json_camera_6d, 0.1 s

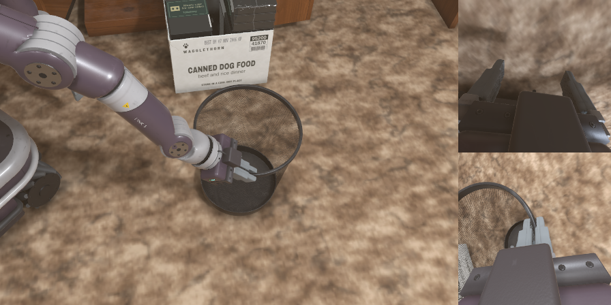R 43 48 1013, 66 35 67, -13 93 -35, 8. L -471 -190 1315, -2 54 84, 82 50 -30, 94. Camera 1170, 2 -54 -84
{"right": {"position": [0.043, 0.048, 1.013], "rotation": [0.741, -0.140, -0.657, -0.134, 0.928, -0.349], "gripper": 0.008}, "left": {"position": [-0.471, -0.190, 1.315], "rotation": [0.577, -0.683, 0.449, 0.817, 0.496, -0.296], "gripper": 0.094}}

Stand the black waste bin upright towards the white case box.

{"right": {"position": [0.043, 0.051, 1.018], "rotation": [0.746, -0.133, -0.653, -0.135, 0.929, -0.344], "gripper": 0.048}, "left": {"position": [-0.471, -0.190, 1.315], "rotation": [0.577, -0.683, 0.448, 0.817, 0.496, -0.296], "gripper": 0.094}}
